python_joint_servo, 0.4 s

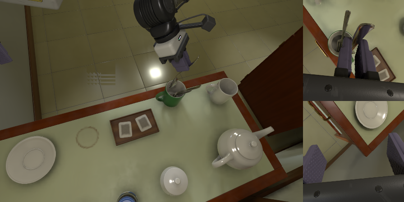R joints 146 -4 -130 118 -99 21 41, 420 107 246, 44 39 -81, 89 -10 44, 94. L joints 106 104 -92 126 -126 101 -93, 330 614 247, 25 60 -76, 95 -32 6, 10. Torso joints 239. Base. Camera 641 508 635, -42 6 -90, -9 99 10
right.servo_j([2.545, -0.075, -2.268, 2.064, -1.728, 0.365, 0.710])
right.gripper.move(0.094)
left.servo_j([1.856, 1.809, -1.605, 2.200, -2.196, 1.756, -1.623])
left.gripper.move(0.010)
torso.move(0.239)
base.move(0.000, 0.000, 0.000)

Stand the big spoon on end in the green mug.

right.servo_j([2.543, -0.076, -2.269, 2.064, -1.732, 0.365, 0.714])
left.servo_j([1.868, 1.817, -1.624, 2.190, -2.208, 1.790, -1.672])
left.gripper.move(0.000)
